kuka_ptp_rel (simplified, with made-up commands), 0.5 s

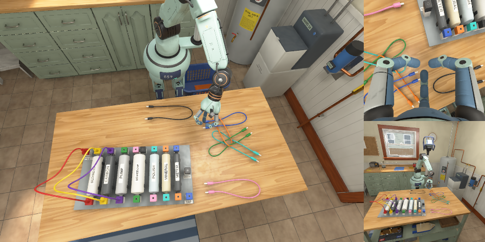R joints -19 25 104 -46 36 -164, 557 92 175, 41 -28 -87, -75 -64 -15, 20, tips 0 -18 133, 15 9 132, -16 9 133. Torso joints 304. Base. Camera 883 -113 937, -42 12 -90, 18 98 4

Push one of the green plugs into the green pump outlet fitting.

PTP_REL {A1 0.09, A2 -0.04, A3 0.05, A4 0.04, A5 -0.08, A6 -0.09}
GRIP(20.4)
SET_base({forward 0.0, left 52.3, turn_left 0.00})
